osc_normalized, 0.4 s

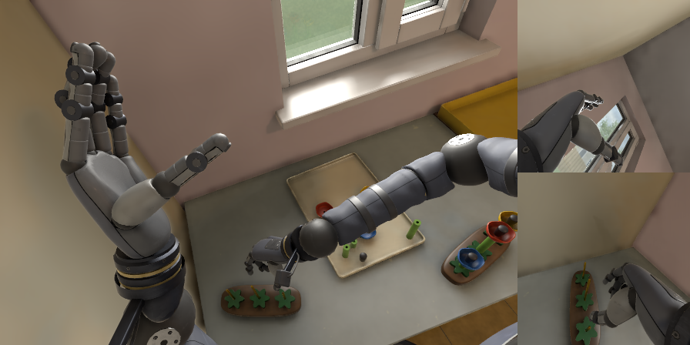R 440 148 109, -16 32 -93, 89 45 0, 39, tips 15 11 125, 16 85 127, 6 45 90, -10 40 66, -21 39 60. L 401 171 682, 5 -80 60, -71 -45 -55, 96, tips 15 12 123, 21 -106 124, 4 -106 125, -13 -107 122, -28 -104 102. Camera 193 171 811, 59 -20 -78, -50 -85 -17

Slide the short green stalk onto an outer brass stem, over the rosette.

[0.000, 0.000, 0.000, 0.000, 0.000, 0.000, -1.00, -0.001, -0.082, -0.014, 0.033, 0.076, -0.015, 0.011, 0.278, 0.110, 0.000, 0.000, 0.000, 0.000, 0.000, 0.000, 0.000, 0.000, 0.000, 0.000, 0.000, 0.000, -1.00, 0.000, 0.000, 0.000, 0.000, 0.000, 0.000, 0.000, 0.000, 0.000, 0.000, 0.000, 0.000, 0.000, 0.000, 0.000]
